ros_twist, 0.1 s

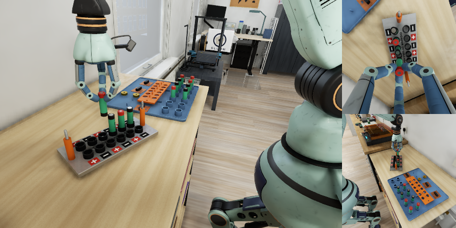R 478 146 144, -1 -1 -100, -49 87 0, 13, tips 0 -14 146, 13 7 146, -12 7 146. Base. Camera 168 508 353, 28 -83 -49, -93 -35 6

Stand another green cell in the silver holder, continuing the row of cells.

twist: {linear: {x: 0.005, y: 0.018, z: -0.136}, angular: {x: 0.00, y: 0.00, z: 0.00}}
gripper: {position: 0.000}
thumb: {thumb_x: 0.000, thumb_y: 0.000, thumb_z: 0.000}
index: {index_x: 0.000, index_y: 0.000, index_z: 0.000}
middle: {middle_x: 0.000, middle_y: 0.000, middle_z: 0.000}
cmd_vel: {linear: {x: 0.000, y: 0.000}, angular: {z: 0.00}}
